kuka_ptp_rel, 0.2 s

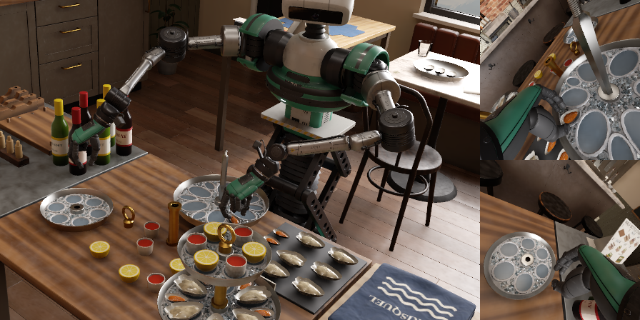R joints 91 44 -107 63 -117 52 -116, 659 -370 137, -1 0 -100, 87 -50 -1, 16, tips 15 31 124, 24 62 125, 7 62 125, -10 40 66, -21 39 60. L joints 83 48 -103 106 51 -42 45, 497 94 99, 0 0 -100, -86 51 0, 31, tips 15 -23 125, 24 -70 126, 7 -69 126, -10 -41 62, -21 -39 56. Torso joints 322. Base. Camera 1738 945 1061, -73 -50 -46, -60 79 9

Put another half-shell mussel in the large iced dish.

R: GRIP(16.2)
L: PTP_REL {A1 0.79, A2 0.36, A3 0.15, A4 0.63, A5 0.90, A6 -0.55, A7 -0.36}
L: GRIP(32.0)
